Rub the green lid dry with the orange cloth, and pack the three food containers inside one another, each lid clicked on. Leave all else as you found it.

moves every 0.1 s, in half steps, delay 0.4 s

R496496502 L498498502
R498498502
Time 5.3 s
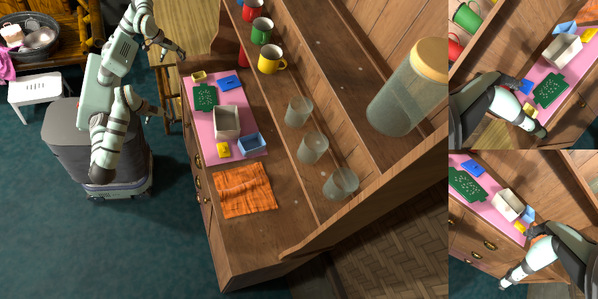C559 R457758434500600500600500509081t513490603i518589604m503590605e411756374 L464746510500600500400500491081t513510603i518411604m503410605e424724578

hold
Re494492499 L498498502e504498502
Re490486497 Le504492504
Re486484495 L496498502e505488506
R496500502e484482495 Le505490506
Re484480495 L498500502e505488506
Re481476494 Le505484506
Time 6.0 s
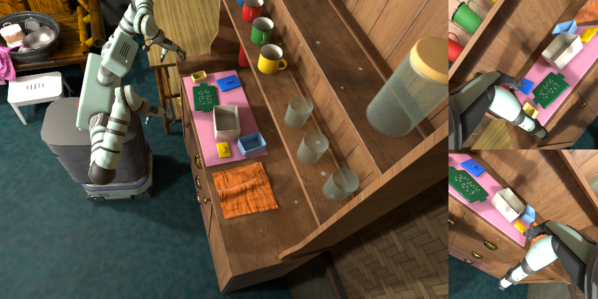C559 R457759434500600500600500509081t513490603i518589604m503590605e411756374 L465747510500600500400500491081t513510603i518411604m503410605e424724578

Re477470494 Le503480506
Re475468494 Le503480506
Re475466494 Le505480506
Re477462494 L498500502e503478506
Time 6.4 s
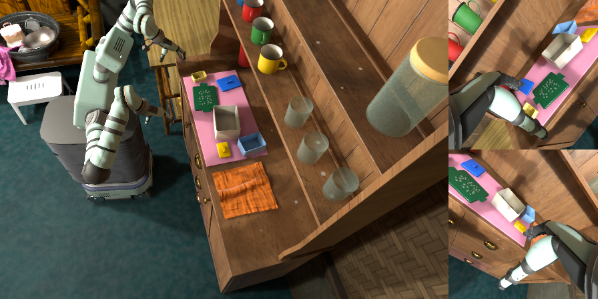C559 R457759434500600500600500509081t513490603i518589604m503590605e407752373 L464747510500600500400500491081t513510603i518411604m503410605e424721579

Re478458496 Le502476504
Re478456496 Le502476504
Re480454496 Le502474504
Re482454498 Le502476502
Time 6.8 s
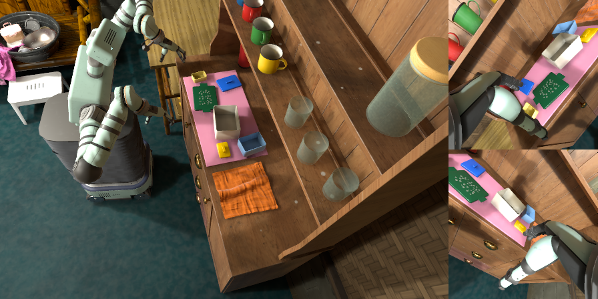C559 R457759434500600500600500509081t513490603i518589604m503590605e400743371 L464747510500600500400500491081t513510603i518411604m503410605e423714581

Re484454498 Le502476502
Re486454499 Le502476502
Re488454499 Le502478500
Re492454501 Le502478500
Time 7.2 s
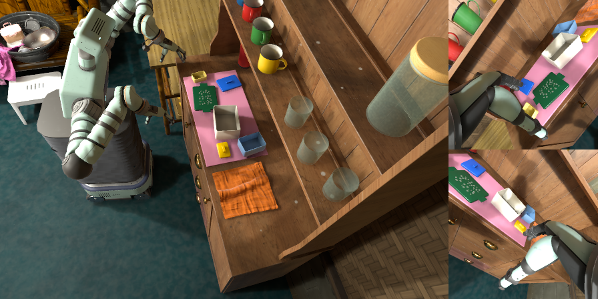C559 R457759434500600500600500509081t513490603i518589604m503590605e395733370 L465747510500600500400500491081t513510603i518411604m503410605e423708581

Re494454501 Le502478500
Re496454500 Le502478500
Re496454502 Le502478500
Re498454502 Le502480500
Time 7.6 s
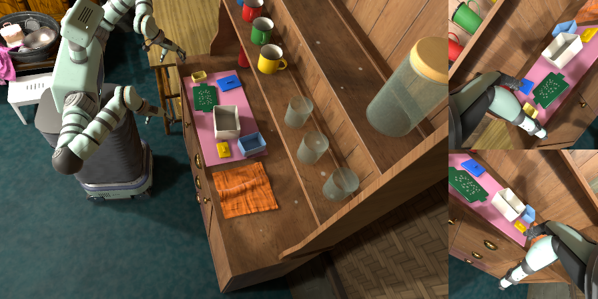C559 R457759434500600500600500509081t513490603i518589604m503590605e393725370 L465747510500600500400500491081t513510603i518411604m503410605e423703581

R496496502e502456502 L496496502e502482500
Re502456504 Le502480498
Re504458504 Le502482498
Re506462503 Le502484498
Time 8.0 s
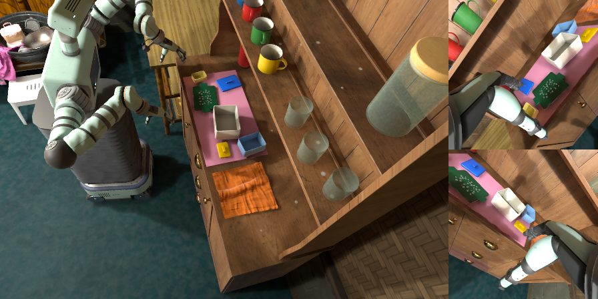C559 R457759434500600500600500509081t513490603i518589604m503590605e391715370 L465747510500600500400500491081t513510603i518411604m503410605e423698581

Re508462503 Le502484498
R498494502e508460503 Le502484498
Re511462505 Le502484498
Re510468503 L496496502e502486498
